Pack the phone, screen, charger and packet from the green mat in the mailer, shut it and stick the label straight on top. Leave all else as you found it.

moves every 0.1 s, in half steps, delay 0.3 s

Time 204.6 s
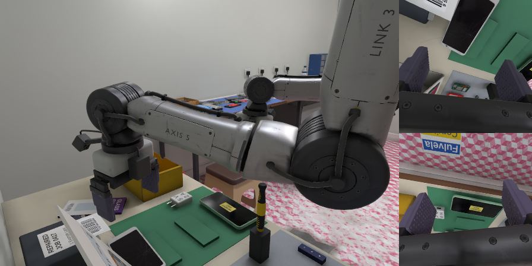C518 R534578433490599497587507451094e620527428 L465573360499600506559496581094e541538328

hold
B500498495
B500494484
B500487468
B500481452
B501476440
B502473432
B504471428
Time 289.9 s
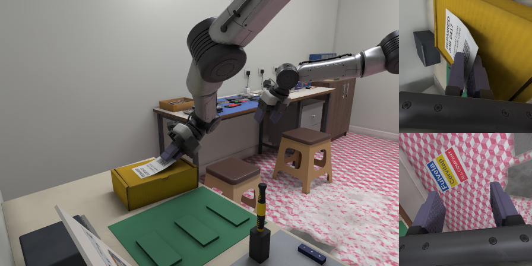C518 R559571495471591529590516540064e649511457 L472585436432557454548582531009e508506394

L526490519
L528488519
L528488519
L518492512
hold
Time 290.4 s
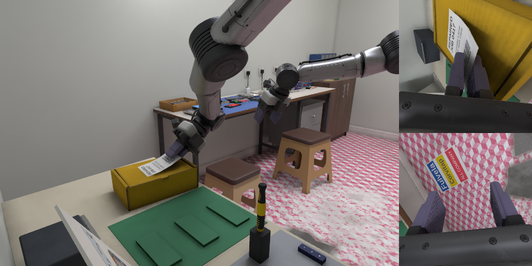C518 R559571495471591529590516540064e649511457 L476583439432557455548582532009e509506396

L500498500
hold
hold
hold
L500500500500500500491
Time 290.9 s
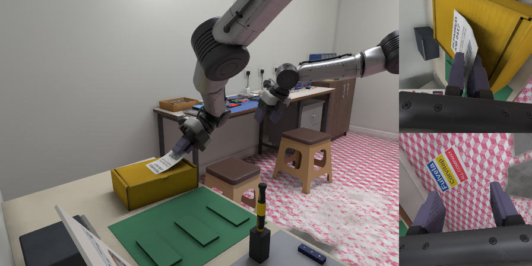C518 R559571495471591529590516540064e649511457 L480581441432557454548582531009e510506397

hold
hold
hold
hold
hold
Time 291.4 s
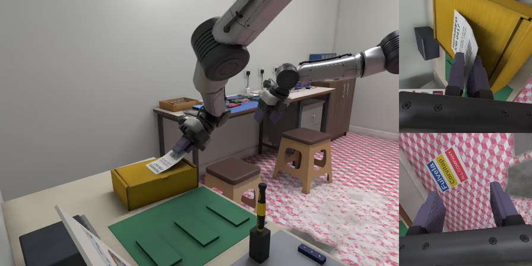C518 R559571495471591529590516540064e649511457 L480581442432557454548582531009e510506397

L498500499
L497488498
L492472495
L481460490
L467458481
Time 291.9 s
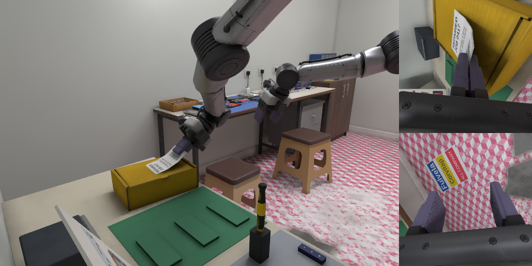C518 R559571495471591529590516540064e649511457 L480581442432557454548582531000e510506397

L453466469
L443474463
L447482468
L462488478
L482494488
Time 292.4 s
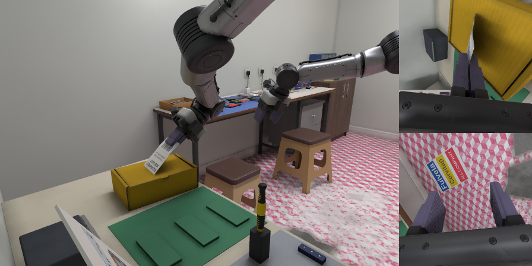C518 R559571495471591529590516540064e649511457 L474572438432557455548582532000e500501391

L493498496
hold
hold
L501514498
L505526496
